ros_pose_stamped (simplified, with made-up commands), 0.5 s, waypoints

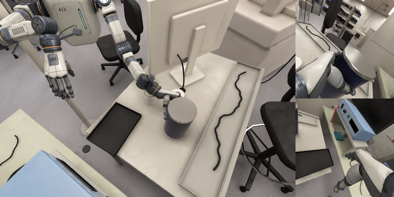R 523 1 309, 0 0 -100, 100 0 0, 96, tips 15 -12 123, 21 106 124, 4 106 125, -13 107 122, -28 104 102. L 675 428 166, 92 10 -38, 12 -99 1, 96, tips 14 15 122, 21 -112 121, 3 -111 124, -13 -109 121, -28 -103 103. Camera 993 237 779, -57 10 -81, 20 98 -3
right_pose: {position: {x: 0.5228, y: 0.0015, z: 0.3087}, orientation: {x: -0.707, y: -0.707, z: 0.000, w: 0.000}}
right_gripper: {position: 0.0960}
right_thumb: {thumb_x: 0.0149, thumb_y: -0.0120, thumb_z: 0.1231}
right_index: {index_x: 0.0211, index_y: 0.1056, index_z: 0.1242}
right_middle: {middle_x: 0.0039, middle_y: 0.1063, middle_z: 0.1253}
right_ring: {ring_x: -0.0126, ring_y: 0.1067, ring_z: 0.1216}
right_little: {little_x: -0.0282, little_y: 0.1043, little_z: 0.1022}
left_pose: {position: {x: 0.6747, y: 0.4280, z: 0.1663}, orientation: {x: -0.829, y: -0.051, z: -0.557, w: 0.029}}
left_gripper: {position: 0.0960}
left_thumb: {thumb_x: 0.0139, thumb_y: 0.0146, thumb_z: 0.1218}
left_index: {index_x: 0.0206, index_y: -0.1121, index_z: 0.1208}
left_middle: {middle_x: 0.0032, middle_y: -0.1111, middle_z: 0.1235}
left_ring: {ring_x: -0.0132, ring_y: -0.1089, ring_z: 0.1208}
left_little: {little_x: -0.0284, little_y: -0.1032, little_z: 0.1026}

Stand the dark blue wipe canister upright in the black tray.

right_pose: {position: {x: 0.5225, y: 0.0014, z: 0.3089}, orientation: {x: -0.707, y: -0.707, z: 0.000, w: 0.000}}
left_pose: {position: {x: 0.6631, y: 0.3147, z: 0.1880}, orientation: {x: -0.829, y: 0.038, z: -0.558, w: -0.027}}
left_thumb: {thumb_x: 0.0147, thumb_y: -0.0174, thumb_z: 0.1247}
left_index: {index_x: 0.0208, index_y: -0.0906, index_z: 0.1264}
left_middle: {middle_x: 0.0042, middle_y: -0.0946, middle_z: 0.1255}
left_ring: {ring_x: -0.0122, ring_y: -0.0998, ring_z: 0.1229}
